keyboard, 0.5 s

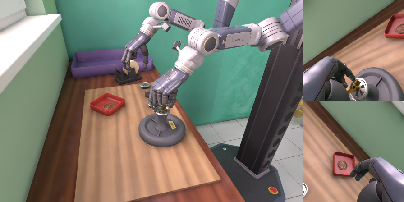R -64 317 769, 0 100 0, -88 0 -48, 57, tips 15 10 124, 24 83 125, 6 83 125, -10 40 66, -22 40 60. L 36 361 537, -1 100 0, 92 0 39, 26, tips 15 -19 124, 15 -75 125, 7 -43 74, -10 -40 63, -22 -39 59. Base. Camera 477, 0 54 84, 100 1 0

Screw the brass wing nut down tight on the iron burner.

R> x1 L> d13 r7 w17 e10 x1 ring 0 0 1
